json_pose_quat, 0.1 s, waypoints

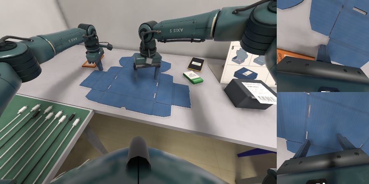R 531 -38 41, -1 1 -100, -21 98 1, 90. L 663 228 13, 12 -1 -99, -98 14 -12, 0. Base. Head 0 45. Camera 111 0 363, 71 0 -71, 0 -100 0
{"right": {"position": [0.531, -0.038, 0.041], "rotation": [0.006, 0.105, -0.994, -0.004], "gripper": 0.090}, "left": {"position": [0.663, 0.228, 0.013], "rotation": [0.040, -0.655, 0.754, -0.043], "gripper": 0.000}, "base": [0.000, 0.000, 0.000], "head": [0.000, 0.786]}

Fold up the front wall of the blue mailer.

{"right": {"rotation": [0.006, 0.102, -0.995, -0.003]}, "left": {"position": [0.629, 0.237, 0.014], "rotation": [0.041, -0.649, 0.759, -0.042]}, "head": [0.005, 0.785]}
